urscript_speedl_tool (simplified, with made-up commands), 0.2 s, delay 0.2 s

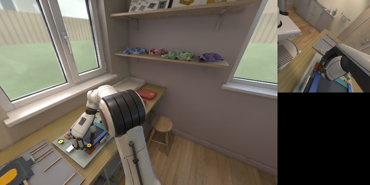R -300 586 410, 0 100 0, -49 0 -87, 16, tips 21 48 176, 34 86 178, 9 84 178, -15 61 79, -31 59 72. Base. Camera 1452, 0 49 87, 100 0 0

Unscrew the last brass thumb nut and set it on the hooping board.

speedl(in_tool([0.000, 0.000, 0.000, 0.00, 0.00, 0.00]), a=5)
rq_move(218)
set_thumb([-0.006, -0.059, 0.016])
set_index([0.008, 0.042, 0.010])
set_middle([0.000, 0.032, 0.010])
set_ring([0.000, 0.000, 0.000])
set_little([-0.004, 0.000, 0.005])
set_base([0.000, 0.000, 0.00])
